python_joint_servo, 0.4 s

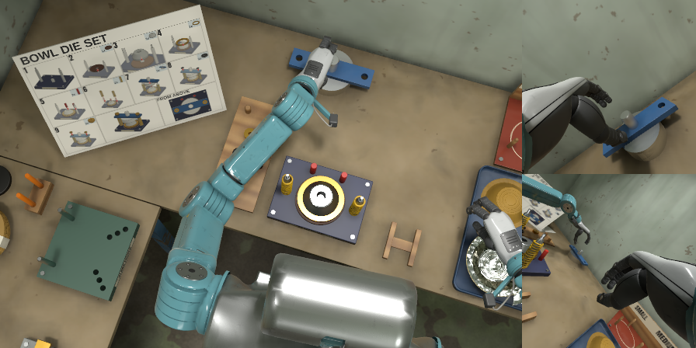R joints 110 99 -123 139 42 -13 34, 411 -257 192, 40 31 -86, 72 48 51, 19, tips 15 30 125, 23 64 125, 6 64 125. L joints 44 13 -28 87 2 -56 32, 683 141 132, 44 -9 -89, -90 1 -45, 65, tips 15 -7 124, 21 -87 125, 4 -88 125. Torso joints 294. Base. Camera 18 75 1489, 26 9 -96, 30 -95 -1
right.servo_j([1.920, 1.731, -2.138, 2.434, 0.739, -0.225, 0.598])
right.gripper.move(0.019)
right.move_thumb(0.015, 0.030, 0.125)
right.move_index(0.023, 0.064, 0.125)
right.move_middle(0.006, 0.064, 0.125)
left.servo_j([0.775, 0.221, -0.492, 1.523, 0.028, -0.969, 0.566])
left.gripper.move(0.065)
left.move_thumb(0.015, -0.007, 0.124)
left.move_index(0.021, -0.087, 0.125)
left.move_middle(0.004, -0.088, 0.125)
torso.move(0.294)
base.move(0.000, 0.000, 0.000)

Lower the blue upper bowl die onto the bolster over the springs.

right.servo_j([1.919, 1.731, -2.139, 2.432, 0.739, -0.222, 0.597])
right.move_middle(0.006, 0.063, 0.125)
left.servo_j([0.817, 0.200, -0.533, 1.447, -0.024, -0.930, 0.625])
left.gripper.move(0.066)
left.move_middle(0.004, -0.087, 0.125)
